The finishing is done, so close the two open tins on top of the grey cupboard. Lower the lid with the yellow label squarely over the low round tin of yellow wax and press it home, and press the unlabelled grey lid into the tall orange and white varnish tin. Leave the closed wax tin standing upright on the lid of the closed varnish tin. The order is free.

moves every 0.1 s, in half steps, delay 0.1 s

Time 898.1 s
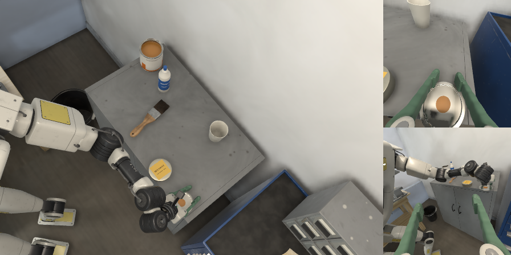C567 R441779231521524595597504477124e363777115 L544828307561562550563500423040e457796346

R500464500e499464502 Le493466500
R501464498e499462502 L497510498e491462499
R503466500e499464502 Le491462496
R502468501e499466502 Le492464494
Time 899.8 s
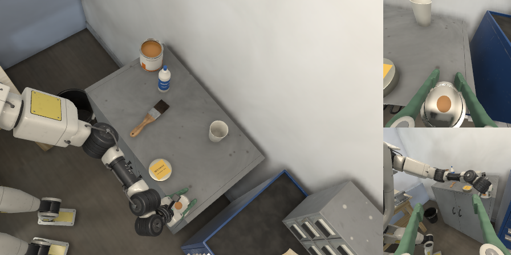C567 R442764231521524595597504477124e363762115 L540828304561562550563500423040e453781344

L497502498499500502540
L498502499499500502540
L502502497499500502540
L504502498499500502540
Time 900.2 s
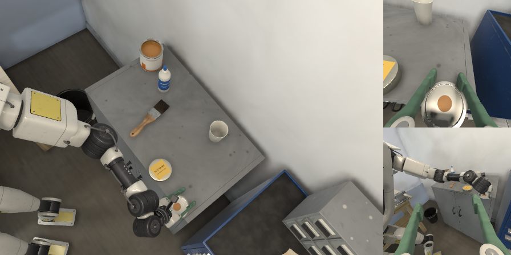C567 R441764231521524595597504477124e363762115 L539828303561562550564500423060e453782344

L504502498500500500540
L502502501500500500540
L502502501500500500536
hold
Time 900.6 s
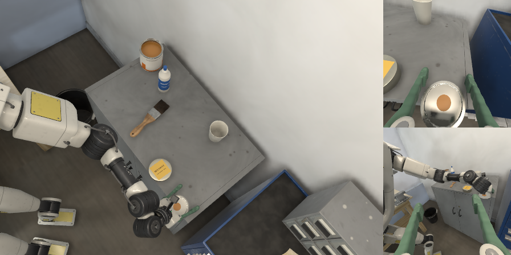C567 R442764231521524595597504477124e363762115 L539828303560563550563500423102e453782343

hold
L497500498
L487500488
L474500478
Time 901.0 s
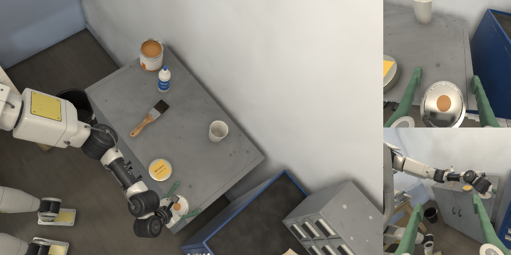C567 R442764231521524595597504477124e363762115 L539828303560562550564500423124e453782343

L462498470
L459498465
L460500466
L464504471
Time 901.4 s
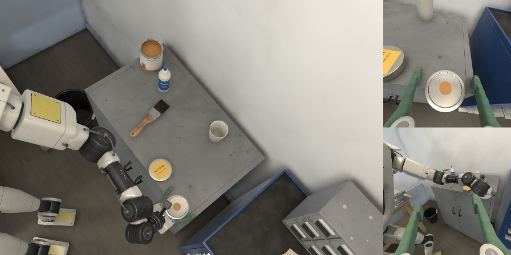C567 R442764231521524595597504477124e363762115 L532828297560563549563500423124e450785340

L474512478
L484518488
L490522493
L494522495
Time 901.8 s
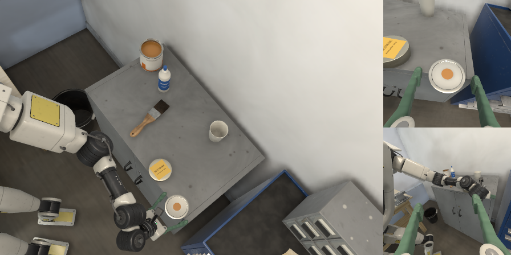C567 R442764231521524595597504477124e363762115 L526830292560562550563500423124e448787338

L497514498
hold
hold
L500500500500500500474
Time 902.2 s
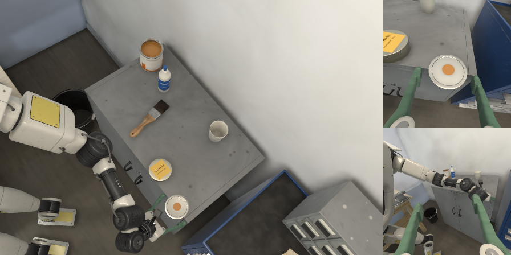C567 R442764231521524595597504477124e363762115 L525833291560562550564500423124e448788337

hold
hold
hold
hold
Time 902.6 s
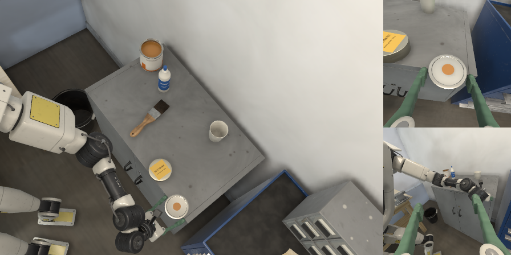C567 R441764231521524595597504477124e363762115 L525833291560562550564500423101e448788337

hold
L500496500
L503480502500504500500
L506462505500508500500
L509444511500512500500
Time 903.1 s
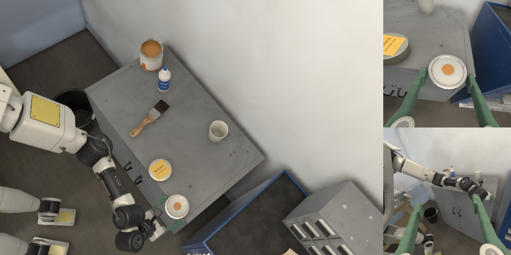C567 R442764231521524595597504477124e363762115 L525830291561562549562500422100e448788338

L509434521500518500500
L506442536500526500500
L502458548500530500500
L499474556500532500500
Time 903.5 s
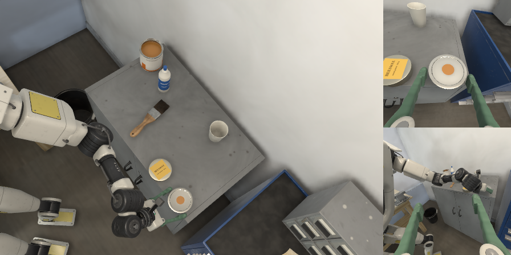C567 R442764231521524595597504477124e363762115 L527818297568563538548500412100e447790348

L497482558500534500500
L495486558501534498500
L493486557501534498500
L493486557500534500500
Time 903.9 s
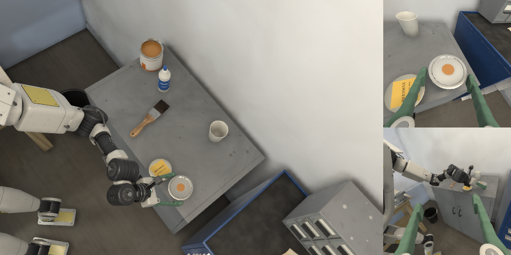C567 R442764231521524595597504477124e363762115 L526813310576562519524500403100e440795367

L492486559500534500500
L491484560500532500500e437530546
L490484565500530500500e444526529
L485484571500528500500e462508539
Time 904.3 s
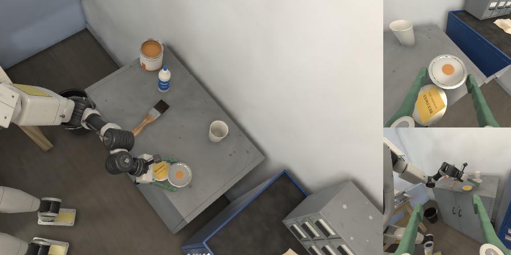C567 R442764231521524595597504477124e363762115 L524810323578562498498500400100e427802381

L478484581500526500500e472486569
L471482588500522500500e467476585
L465484591502516501500e458472588
L461482590502508501500e451470583
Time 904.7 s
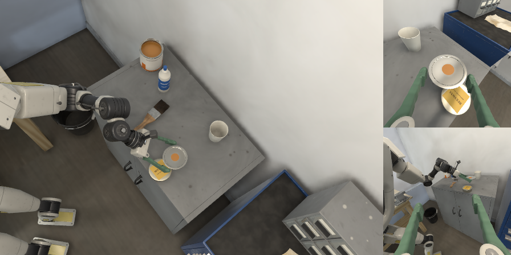C567 R442764231521524595597504477124e363762115 L518806341577562484480500402100e418800395

L457482590499500502500e446470577
L452486589499494502500e441458584
L451486588500488500500e438442588
L450484585500484500500e435434586
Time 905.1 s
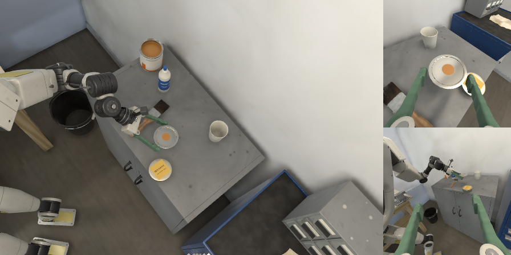C567 R442764231521524595597504477124e363762115 L508802361577562485480500402100e406793413

L449486584500484500500e429428580
L450486585502484501500e426440565
L449486587500484500500e422460539
L448484588500484500500e421478524
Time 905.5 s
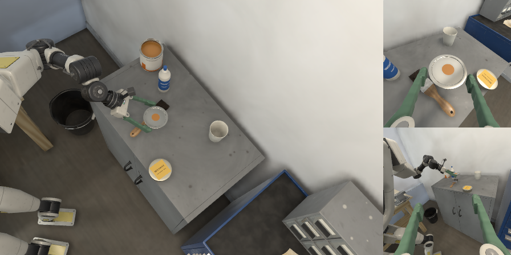C567 R442764231521524595597504477124e363762115 L497799379578562494492500400100e390779430

L448488591502482501500e425494512
L454490593502480501500
L460492595500480500500
L465494596500478500500e438498500
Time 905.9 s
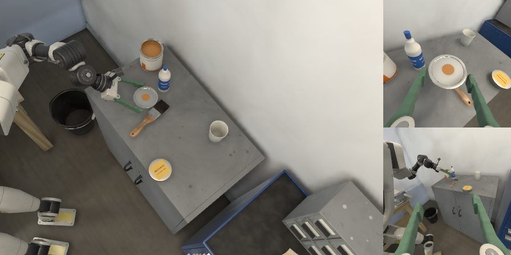C567 R441764231521524595597504477124e363762115 L486796399578562504505500400100e373777433

L470498602502476501500e438468514
L476500604502476501500e447470511
L482502606500474500500e462494497
L486504604500474500500
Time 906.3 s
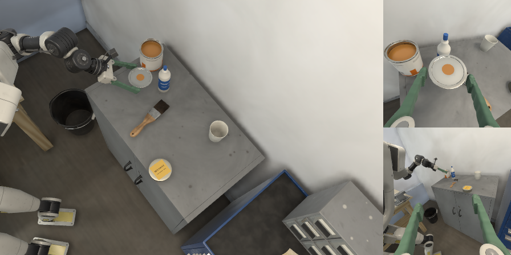C567 R441764231521524595597504477124e363762115 L480795421576563517522499402100e359774434

L491504600503476500500
L495506588503478500500
L498506563500482500500
L499504539500488500500
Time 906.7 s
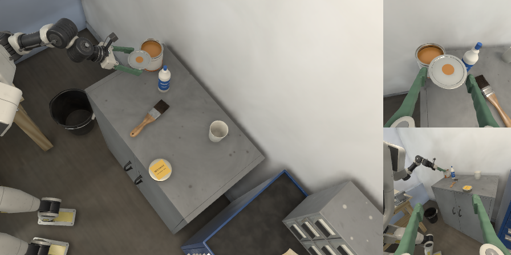C567 R442764231521524595597504477124e363762115 L478796442572563529538500407100e356776432

L500502517
hold
hold
L511502513
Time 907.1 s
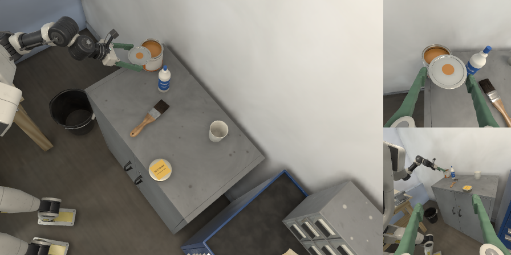C567 R442764231521524595597504477124e363762115 L478797445571563532541500409100e356776432

L524504532
L535506550
L542508558
L540510554
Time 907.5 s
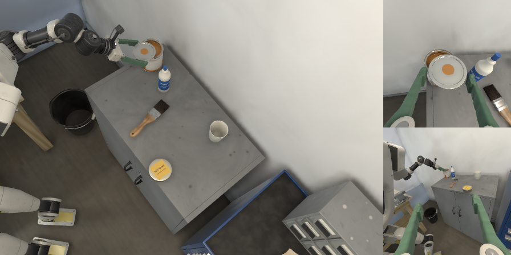C567 R442764231521524595597504477124e363762115 L484798453571563532541500409100e359775433

L531510542
L518512526
L508516513
L502518504
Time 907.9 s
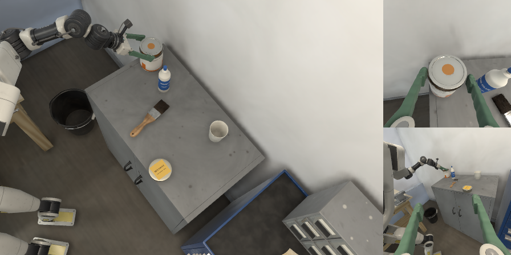C567 R442764231521524595597504477124e363762115 L490800461571563532541500409100e363774435

L500516500501500498516
L500512500
L500504500
hold
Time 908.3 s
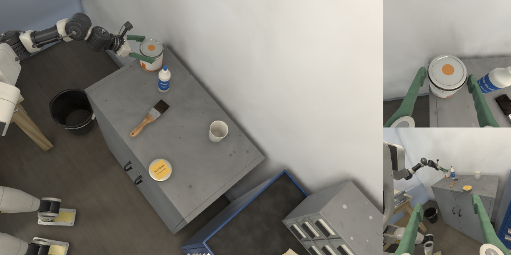C567 R442764231521524595597504477124e363762115 L490803462571562532541500409113e362776433

L500496500
L500478500
L502460501500500500460
L509462504499500502460
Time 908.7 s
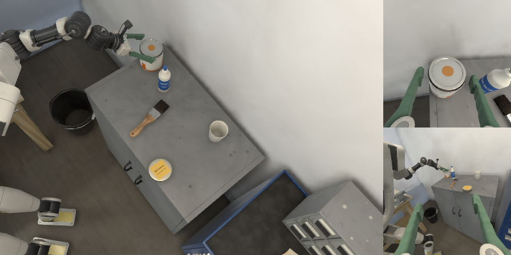C567 R442764231521524595597504477124e363762115 L490800462572562532541500409116e363775434

L519472509499500502460
L525488511500500503461
L525502511e522492507
L514512508
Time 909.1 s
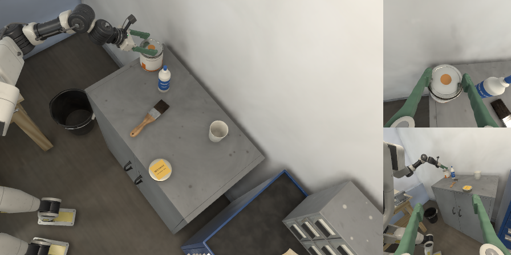C567 R442764231521524595597504477124e363762115 L494795463571563532541500409071e367769437

L505514504
L500510500
hold
hold
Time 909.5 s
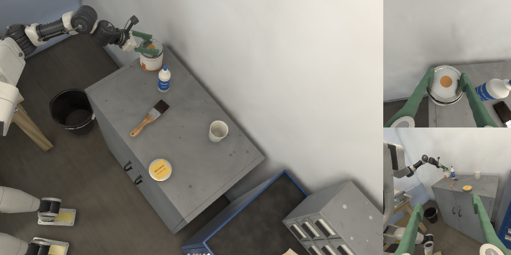C567 R441764231521524595597504477124e363762115 L495797464571563532541500409066e369770437

L500502500
L500504500
L500514500
L500524500
L500534500
L500544500
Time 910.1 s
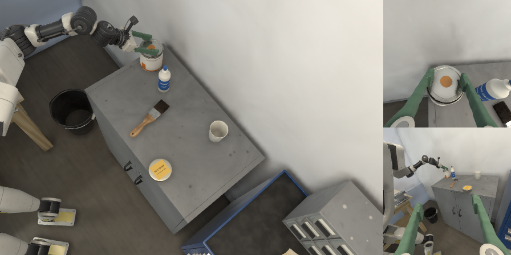C567 R441764230521524595597504477124e363762115 L495798464571562532541500409066e368771437

L500544500
hold
hold
L500524500
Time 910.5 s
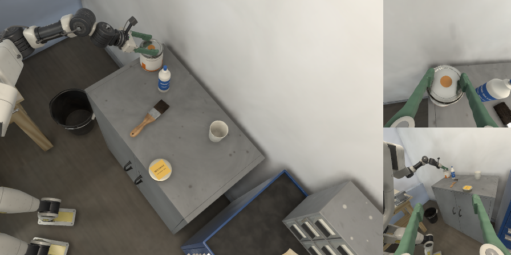C567 R441764230521524595597504477124e363762115 L495798464572561533541500409066e367772436

L501504498
L496480492
L486460482
L466460458
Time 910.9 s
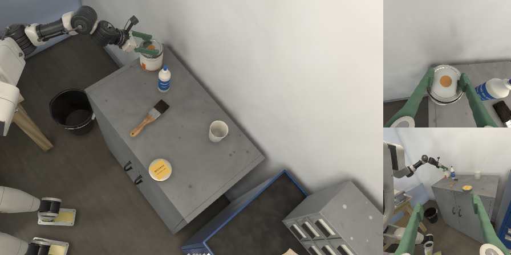C567 R442764231521524595597504477124e363762115 L495797464571563532541500409066e369769437

L452478430500502500500
L458496412500508500500
L472504406499514502503
L484506399498520503500e488490503
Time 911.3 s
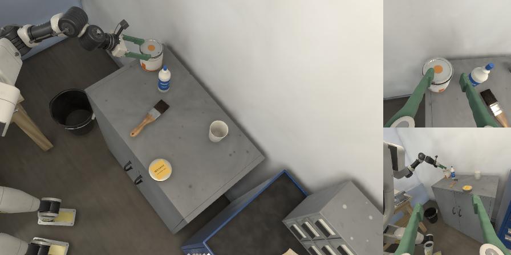C567 R441764231521524595597504477124e363762115 L487791450572562531539500408066e364771436

L492506395498522503506e492476511
L495508392500524503500e497476510
L496510393499524502500e504482508
L501512394499522502500e516484509
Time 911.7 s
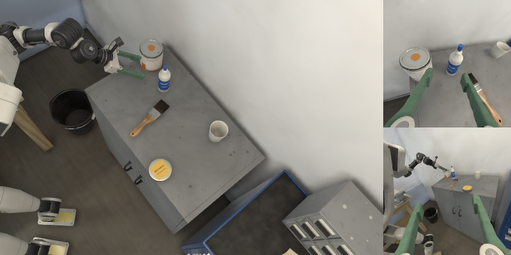C567 R441764231521524595597504477124e363762115 L484792427575564519524501403072e362767438

L505514395498522503508
L511512397499522502500
L516516397499520502508
L518516404497518500500
